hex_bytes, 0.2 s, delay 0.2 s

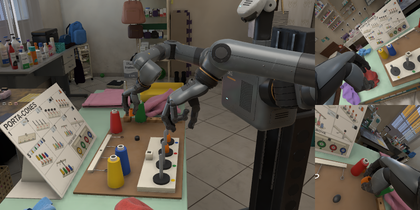R -132 501 1184, -2 100 1, -81 -2 58, 17, tips 17 30 123, 25 62 125, 6 64 124, -13 42 57. L 58 352 727, 0 100 -1, 100 0 7, 34, tips 17 -21 124, 26 -72 124, 6 -73 125, -13 -40 66. Camera 623, -1 37 93, 100 3 0

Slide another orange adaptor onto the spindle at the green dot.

95066078D80F7F7641FB68008008008008008008008008008008008008017FF800800800801A48800800800800800800800800800800800800
